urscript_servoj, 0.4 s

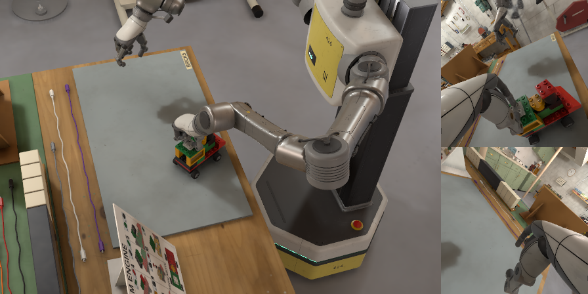R joints 73 70 -70 113 69 -56 42, 685 -232 163, 0 0 -100, 91 42 0, 34, tips 14 16 125, 16 86 126, 7 47 80, -11 44 71. L joints 86 69 -90 125 77 -37 23, 587 132 125, 0 -1 -100, -53 85 -1, 6, tips 17 -35 122, 18 -65 124, 7 -48 71, -11 -46 64. Torso joints 599. Base. Camera 900 1288 1518, -22 -61 -76, -96 29 4
servoj([1.2815, 1.2207, -1.2179, 1.9748, 1.1969, -0.9728, 0.7300]) # right
rq_move(170) # right
set_thumb([0.014, 0.016, 0.125]) # right
set_index([0.016, 0.086, 0.126]) # right
set_middle([0.007, 0.047, 0.080]) # right
set_ring([-0.011, 0.044, 0.071]) # right
servoj([1.4969, 1.2109, -1.5630, 2.1846, 1.3414, -0.6458, 0.4072]) # left
rq_move(241) # left
set_thumb([0.017, -0.035, 0.122]) # left
set_index([0.018, -0.065, 0.124]) # left
set_middle([0.007, -0.048, 0.071]) # left
set_ring([-0.011, -0.046, 0.064]) # left
set_torso([0.599])
set_base([0.000, 0.000, 0.0000])

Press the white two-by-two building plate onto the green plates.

servoj([1.2819, 1.2195, -1.2181, 1.9728, 1.1978, -0.9729, 0.7288]) # right
set_index([0.016, 0.086, 0.127]) # right
set_ring([-0.011, 0.044, 0.070]) # right
servoj([1.4833, 1.2058, -1.5667, 2.1813, 1.3227, -0.6407, 0.4128]) # left
rq_move(255) # left
set_thumb([0.018, -0.042, 0.120]) # left
set_index([0.019, -0.059, 0.121]) # left
set_middle([0.007, -0.049, 0.069]) # left
set_ring([-0.011, -0.046, 0.061]) # left
set_base([0.000, 0.000, 0.0003])
